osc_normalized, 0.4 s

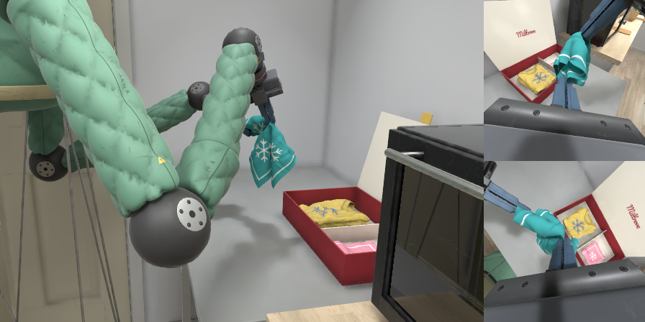R 604 -54 324, 47 29 -84, 85 -39 34, 2. L 585 56 270, 47 -79 -39, -88 -47 -12, 2. Base. Camera 199 -1071 506, 30 92 -26, 95 -31 1

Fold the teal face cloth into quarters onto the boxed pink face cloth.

[-0.066, -0.025, -0.113, 0.095, 0.045, 0.099, 0.94, -0.040, -0.011, 0.133, 0.301, 0.018, -0.073, 0.95, 0.000, 0.000, 0.000]
